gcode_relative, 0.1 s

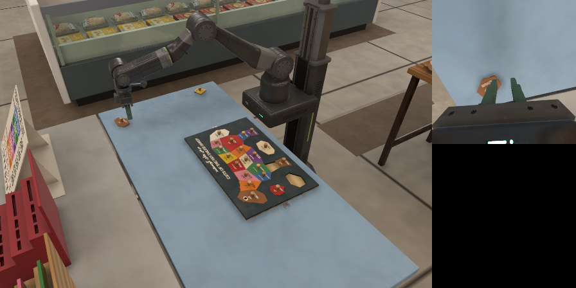R 758 -136 73, -1 0 -100, 18 98 0, 28. Base. Camera 1014 1163 945, -36 -68 -64, -88 48 -1

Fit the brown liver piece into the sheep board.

G91 G1 X7.6 Y-15.3 Z-3.1 A0.0 B-0.2 C0.7 S28.3
